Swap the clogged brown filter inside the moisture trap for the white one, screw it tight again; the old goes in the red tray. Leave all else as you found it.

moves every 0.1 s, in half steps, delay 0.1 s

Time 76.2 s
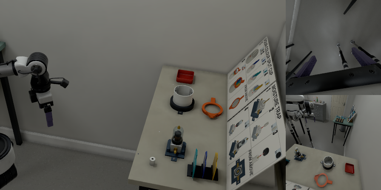C536 R417713502500600500545500411110e330675486

hold
R500494500
R500480500e500482500
R500464500e500464500
R500452500e500452500
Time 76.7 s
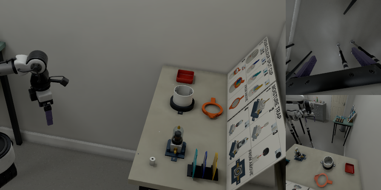C536 R417710503501600500545500411110e330674486

R500450500e500454500
R500454500e500456500
R500468500e498460501
R500484500
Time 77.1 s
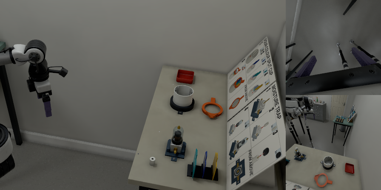C536 R417701502501600500545500411110e330664486

hold
hold
hold
hold
hold
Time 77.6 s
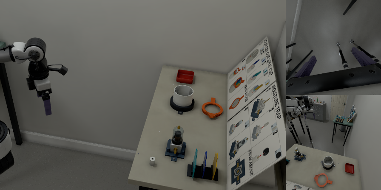C536 R417700502500600500545500411110e330661486

R500500500e502520513
Re506540528
Re509550536
hold
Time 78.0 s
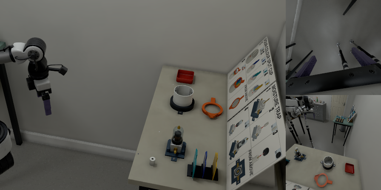C536 R417699502501600500545500411110e330665488

hold
hold
hold
B501502498
B503506496
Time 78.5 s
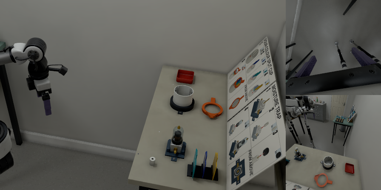C536 R417700502501600500545500411110e331669491

B505509494
B507512493
B508515491
B510518488
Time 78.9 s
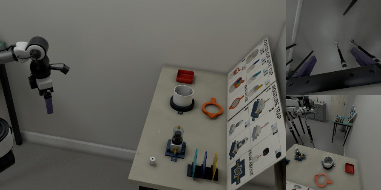C536 R418700504501600500544500410110e333669495

B511521486
B513524484
B514527483
B516529481
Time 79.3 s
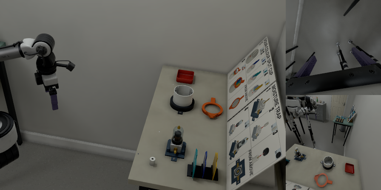C536 R423699511501600500540500408110e337669505

B518531480
B519534478
B520536476
B521538475
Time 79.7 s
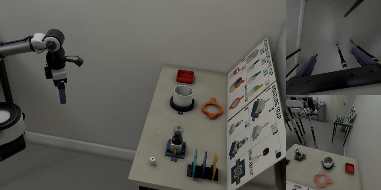C536 R429699520501600500535500406110e343669519

B522540474
B523541473
B524542472
B525544471
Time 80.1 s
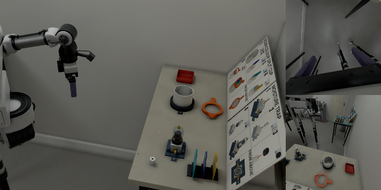C536 R440700533501600500527500404110e353669538

B525545470
B526546470
B526546470
B526547470
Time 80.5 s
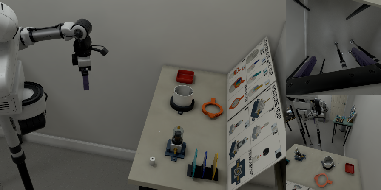C536 R450700543501600500520500402110e366669557

B526547469
B527547469
B527546469
B526546470
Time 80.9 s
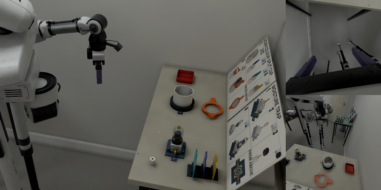C536 R465699557501600500510500401110e381669577

B525545470
B525545471
B524544471
B524542472
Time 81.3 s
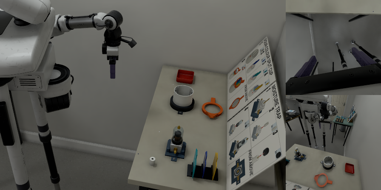C536 R480699567501600500501500400110e397669594

B523540473
B522539475
B521538476
B519536477
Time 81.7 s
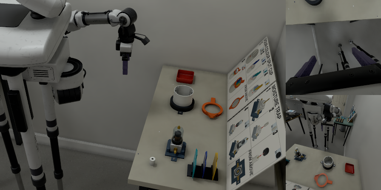C536 R493700575500600500493500400110e413669608

B518533478
B517530479
B516528481
B514526483
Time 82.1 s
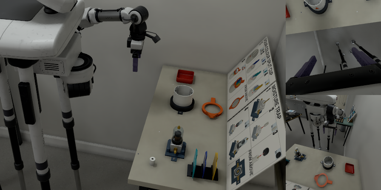C536 R505699580501600500487500401110e427669619

B512523485
B511520487
B509517489
B508514491
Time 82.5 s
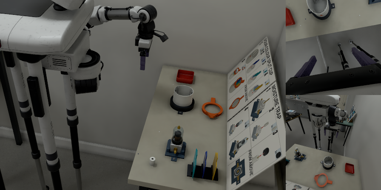C536 R513700584500600500483500402110e437669626

B506511493
B504508495
B502505497
hold
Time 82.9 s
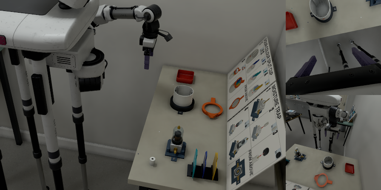C536 R517700586500600500481500402110e443669629

hold
hold
R506500478500518500500e507474493
R514502455501540502500e529466492
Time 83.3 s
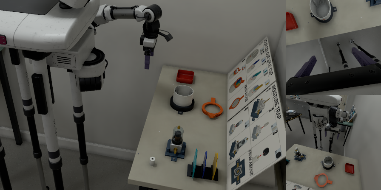C536 R518699586501600500480500402110e443669630

R522502428501564502500e566482499
R529504410500582500500e600506504
R533504399500590500500e616506500
R534504397500590500500e627506487
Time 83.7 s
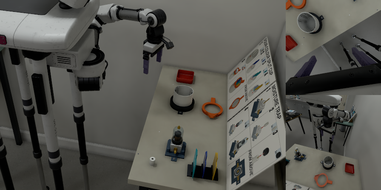C536 R522700572500600500442500419110e455665629

R533504395498590501500e630508478
R533504395498592501464e633512468
R533506395497592500500e629510456
R533506395499590498500e619504446
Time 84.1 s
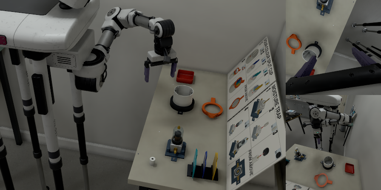C536 R528701551500600501404500471110e483666625

R531504396500590500500e600482437
R531504396500590500500e596484428
R531506396498590501500e598502424
R534508397498592501500e601520417
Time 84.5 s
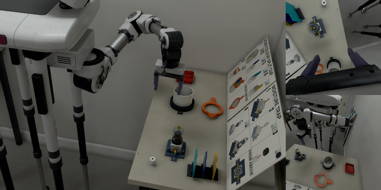C536 R535702529500600501407500536079e505664612

R534512397498592501500e593524413
R531518399499590498500e573508413
R527532411499590498500e553504427
R521546430499588498500e544522441
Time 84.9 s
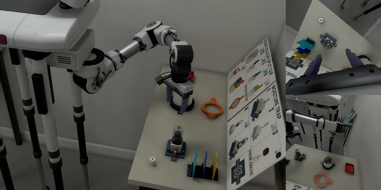C536 R541704510499600501442499581074e524667593

R513554461498572501500e532542469
R505550486498552501500e517542493
R500530500499528498500
R500512503499510498500
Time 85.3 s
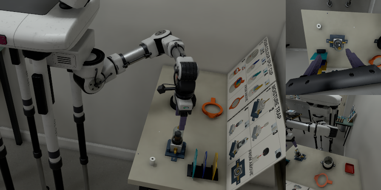C536 R544714498499600501499499600074e531673585

hold
hold
R505516514500514500492e491496514
R507534527500532500500e482498530
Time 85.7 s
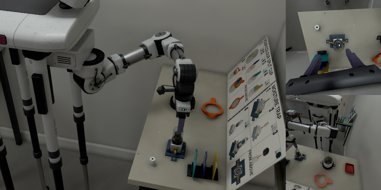C536 R544716498500600500504500600074e531675586

R508554529500550500500e488522531
R506566523500564500500e496544525
R504572512498570501500e502556513
R501570504500570500500e505554506
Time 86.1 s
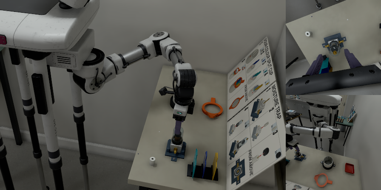C536 R546726503500600500536500593066e529679591

R500562500500558500500e504544505
R500550500500542500460e503534500
R500530500500522500460e501518502
R500510500500508500460
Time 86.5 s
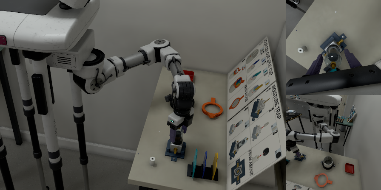C536 R546739504500600500571500571066e530688592

hold
R500500500500500500460
R500500500500500500460
R500500500500500500490
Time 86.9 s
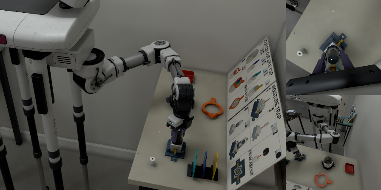C536 R546740504500600500573500568041e530689592

R500500500500500500490
R500500500500500500490
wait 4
R500500500500476500500
R500500500500450500500
R500500500500418500500e499488498
R500500500502396499500
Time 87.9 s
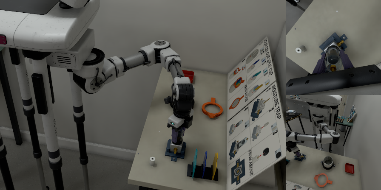C536 R546740504500600500561500579041e530689592

R499498498502386499500e499478498
R499498498502384499500
R499498498502384499500e497474500
R499496498502384499500
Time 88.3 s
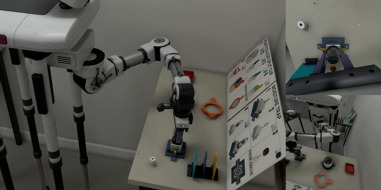C536 R546740504500600500499500600041e529686593

R499496498502384499500e498472497
R498494497502384499500
R499494496502386499500e498468494
R499494496502386499500
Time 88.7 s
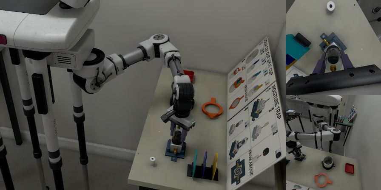C536 R546740504500600499425500566041e529681593

R499494496502384499500e497466492
R501494494502384499500
R501494494502384499500e497466490
R502494496502384499500
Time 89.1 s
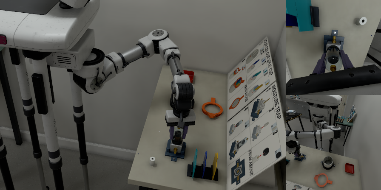C536 R546740504500600499402500479041e527676593

R502494496502384499500e495462489
R502494496502384499500
R502494496502384499500
R503494498502384499500e503494493
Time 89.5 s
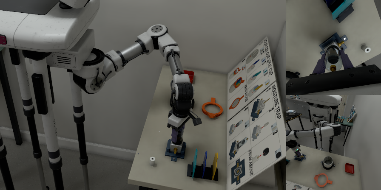C536 R545740504500600499450499414041e526670592

R503494498502384499500
R503494498502384499500
R504494499502384499500e503500493
R504494499502388499500
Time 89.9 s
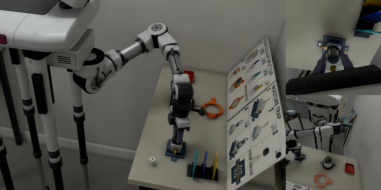C536 R545740504500600499530499405041e526668592

R503494500503408500500
R503494500503432500500
R503494500503462500500
hold
